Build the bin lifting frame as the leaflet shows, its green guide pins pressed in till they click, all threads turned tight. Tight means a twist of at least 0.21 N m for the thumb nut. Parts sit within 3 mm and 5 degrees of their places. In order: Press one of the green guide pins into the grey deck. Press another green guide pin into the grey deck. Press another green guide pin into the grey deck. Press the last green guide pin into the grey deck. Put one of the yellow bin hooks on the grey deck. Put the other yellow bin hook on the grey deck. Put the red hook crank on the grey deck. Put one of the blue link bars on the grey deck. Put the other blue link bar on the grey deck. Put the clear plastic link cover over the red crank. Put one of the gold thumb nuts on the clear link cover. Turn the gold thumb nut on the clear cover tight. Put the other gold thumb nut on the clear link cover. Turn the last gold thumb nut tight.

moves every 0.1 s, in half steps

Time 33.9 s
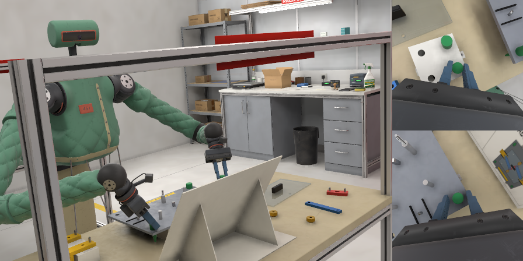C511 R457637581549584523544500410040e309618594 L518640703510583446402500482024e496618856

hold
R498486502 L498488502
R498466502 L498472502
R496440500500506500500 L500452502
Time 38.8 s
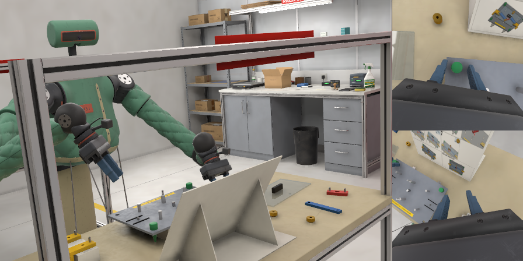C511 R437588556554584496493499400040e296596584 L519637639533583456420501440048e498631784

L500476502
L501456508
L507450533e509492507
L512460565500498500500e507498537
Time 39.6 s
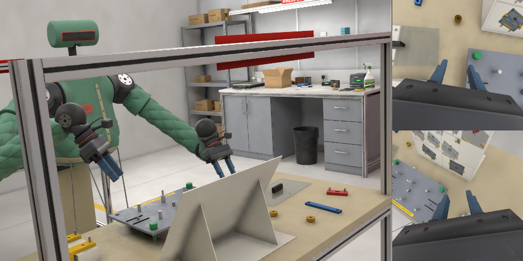C511 R437588556554584496493499400040e296596584 L523627662535583456421500438048e501629803

L517504601500498500500
L517506599500496500500
L517508593
L516508583498498498500
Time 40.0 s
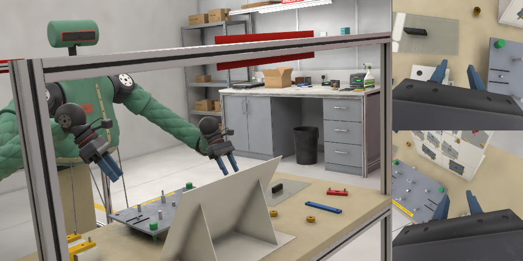C511 R437588556554584496493499400040e296596584 L527628682535583457423500436048e500627824

L512506561
L505504538500498500500
L502502520
hold
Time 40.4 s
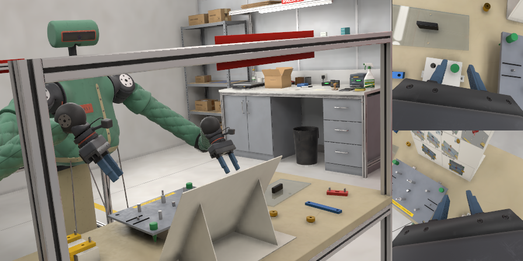C511 R437588556554584496493499400040e296596584 L529630692536582457424500436048e499625834

L500498502
hold
L500500504
L500510504
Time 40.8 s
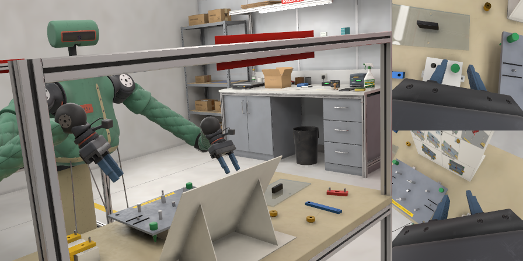C511 R437588556554584496493499400040e296596584 L529630692536583457424500436048e499625835

L502522504
L502534504
L502538504
L500534504
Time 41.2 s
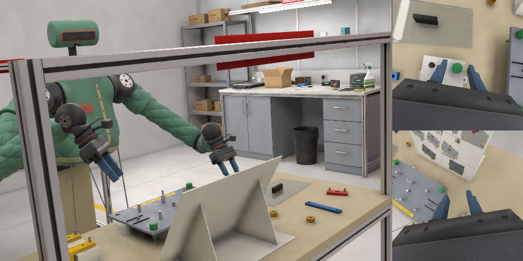C511 R437588556554584496493499400040e296596584 L530637692536583457424500436048e497627836

L500520502
L498508502
hold
hold
hold
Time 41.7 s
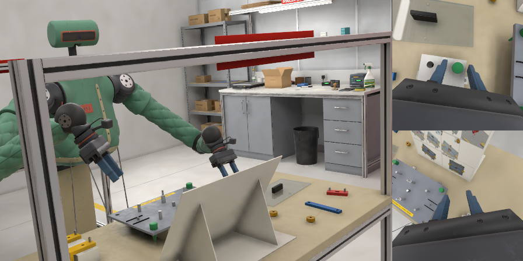C511 R437588556554584496493499400040e296596584 L529640692536583457424500436048e496628837

L500498502500500500460
L500498502500500500460
L498498502500500500460
L498498504500500500475
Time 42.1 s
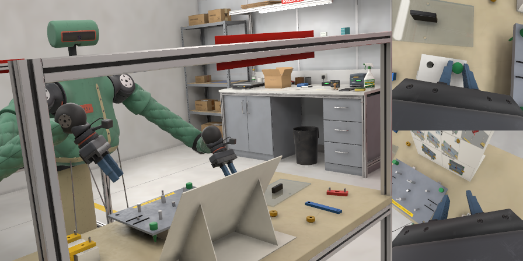C511 R437588556554584496493499400040e296596584 L529640692536583457424500436024e496628837

hold
hold
L500488502
L500472502
L500452502
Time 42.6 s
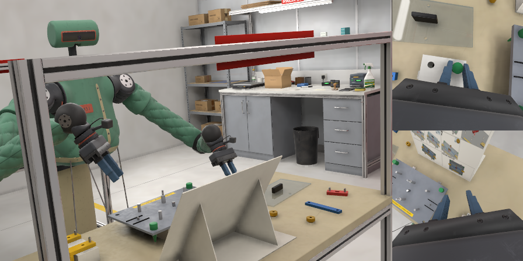C511 R437588556554584496493499400040e296596584 L529638692536583457424500436024e497627836

L500434502
L487428495500504500500
L466426479500508500500
L442432463500510500500
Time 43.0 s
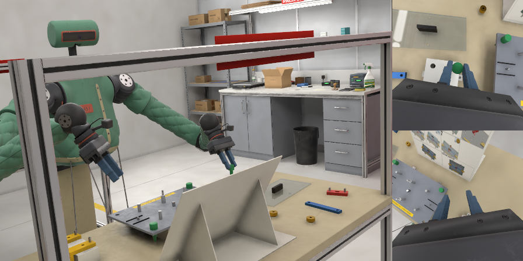C511 R437588556554584496493499400040e296596584 L526624690535583456422500438024e501624831

L427444453500512500500
L417456445500514500500
L414464444500514500500
L412468442498514500500
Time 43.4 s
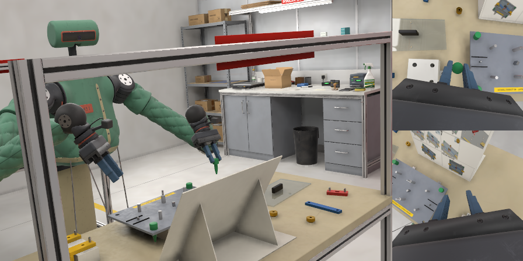C511 R437589556554584496493499400040e296596584 L512615680532583453417501444024e504625816

L412474444498512502500
L408478442500512502500
L408482440500514500500e487514407
L410484440500514500500e500494418
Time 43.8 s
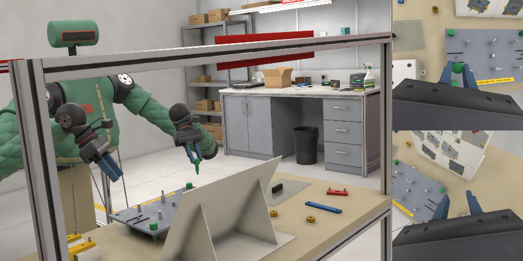C511 R437588556554584496493499400040e296596584 L490609665526583450411500454024e502627798

L408488442500514500500e513476422
L412490444498514500500e505484421
L410494442498514502500e492496416
L408494440498514502500e502474417
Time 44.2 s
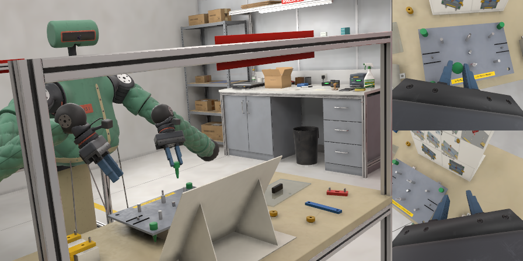C511 R437589556554584496493499400040e297597584 L473608654522583448408500462024e503624781

L408496440500514500500e500470418
L410502442500512500500e482490417
L408506442500512500500e470506416
L408508442498514500500e464508419
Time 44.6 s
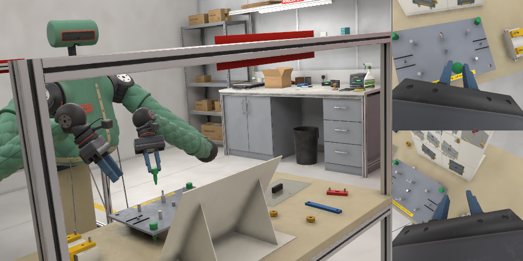C511 R437589556554584496493499400040e296596584 L451609638516583446404500472024e500621763

L410514442498514500500e459510423
L412520444500514500500e457512430
L412526444500514500500
L419532449498512502500
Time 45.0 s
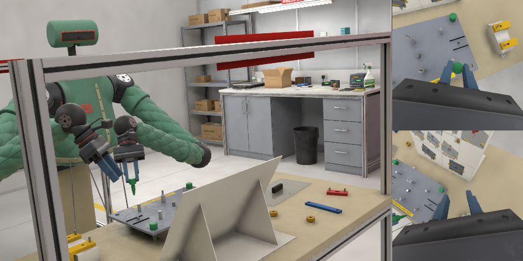C511 R437588556554584496493499400040e297596584 L432614625511583445402501482024e491623748

L430538456498512502500
L447536469500510500500
L466528481500506500500
L481516492498504500500
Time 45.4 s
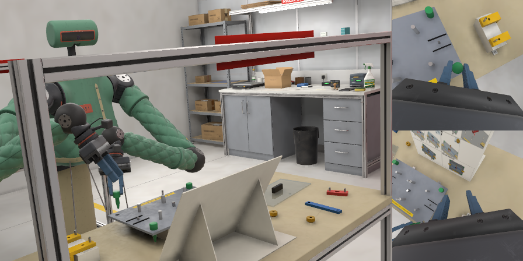C511 R437588556554584496493499400040e297596584 L420622617506583444401500489024e485626741

L494504499
hold
hold
hold
